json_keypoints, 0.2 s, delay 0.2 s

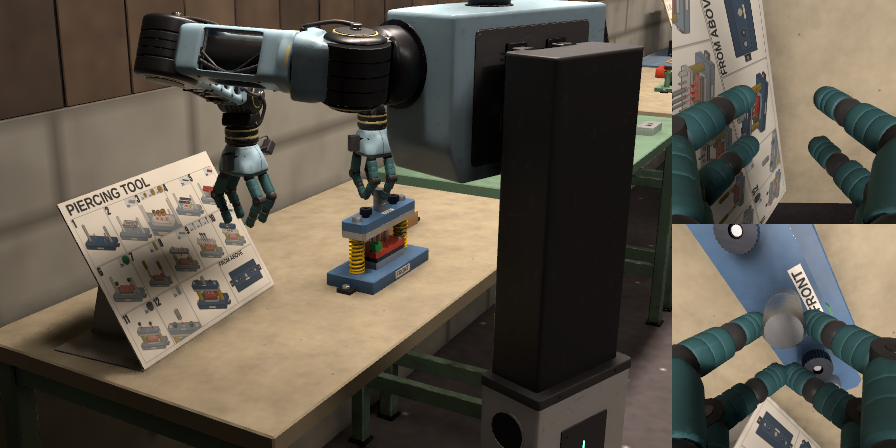R 492 -155 176, 0 0 -100, -99 16 0, 19, tips 18 -17 131, 19 17 131, -19 6 127, -19 -5 127. L 487 153 189, 0 0 -100, -94 -34 0, 34, tips 18 25 131, 19 -25 131, -19 -25 131, -19 25 131. Base. Camera -849 992 665, 75 -59 -30, -62 -78 -1
{"right": {"points": [492.4, -155.2, 296.1, 511.2, -158.4, 176.1, 473.0, -152.3, 176.2], "thumb": [17.6, -17.5, 130.7], "index": [18.6, 17.4, 131.1], "middle": [-18.6, 5.8, 126.9], "ring": [-18.6, -4.7, 126.6]}, "left": {"points": [487.2, 153.1, 309.2, 461.1, 144.2, 189.3, 512.2, 162.6, 189.1], "thumb": [18.4, 25.4, 131.3], "index": [18.6, -25.1, 131.5], "middle": [-18.6, -24.7, 131.3], "ring": [-18.6, 24.8, 130.8]}, "base": [0.0, 0.0, 0.000]}

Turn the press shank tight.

{"right": {"points": [494.8, -155.9, 296.3, 505.6, -159.4, 176.3, 483.0, -152.5, 176.4], "thumb": [18.6, 8.6, 117.7], "index": [18.6, -21.6, 106.1], "middle": [-18.6, -19.2, 109.9], "ring": [-18.6, 19.3, 109.6]}, "left": {"points": [486.9, 153.1, 309.3, 461.0, 144.2, 189.4, 512.0, 162.5, 189.2], "thumb": [18.4, 25.5, 131.3], "index": [18.6, -24.5, 131.0], "middle": [-18.6, -24.1, 130.7], "ring": [-18.6, 24.2, 131.0]}, "base": [0.1, 0.0, 0.000]}
